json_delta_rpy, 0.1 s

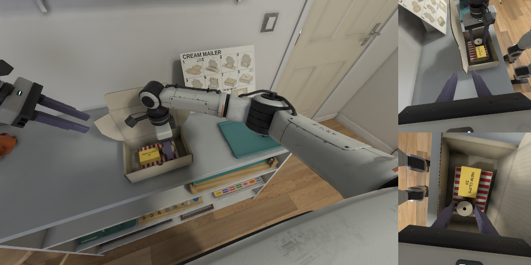R 518 -11 49, 0 0 -100, 100 5 0, 61. L 593 231 203, 11 -57 -81, -99 -5 -10, 45. Base. Head -18 48. Camera 145 -24 543, 64 -21 -74, -31 -95 0

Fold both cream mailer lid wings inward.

{"right": {"position": {"x": -2.3, "y": -3.6, "z": 21.2}, "rotation": {"roll": 0.5, "pitch": -0.1, "yaw": 0.0}, "grip": 0.45}}
